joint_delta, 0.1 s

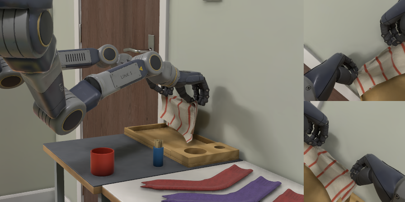R joints -38 54 36 56 -47 -37 20, 748 -16 141, 49 -1 -87, 87 -6 49, 0, tips 16 43 122, 21 56 125, 4 53 124, -13 50 122, -28 52 110. L joints 23 64 -57 46 66 -27 -18, 785 148 141, 45 -20 -87, -80 33 -50, 0, tips 16 -44 121, 22 -56 125, 5 -56 123, -13 -53 122, -28 -55 109. Torso joints 520. Base. Camera -304 -987 413, 66 73 -19, 74 -67 1

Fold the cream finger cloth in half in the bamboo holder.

R500501500500500500500500t500510496i499491497m500498499r500500500l500500500 L499501501498501500499500t501494498i499508497m500500500r500501500l500499500 B500500500
